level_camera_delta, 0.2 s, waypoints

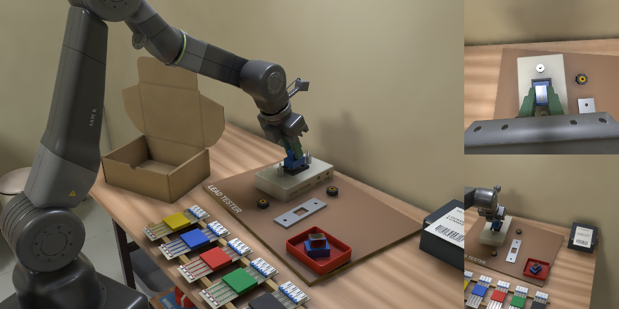R 127 472 981, 33 90 27, 63 0 -77, 19. Camera 573, -2 43 90, 100 5 0

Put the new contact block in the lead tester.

R501504500500500500494
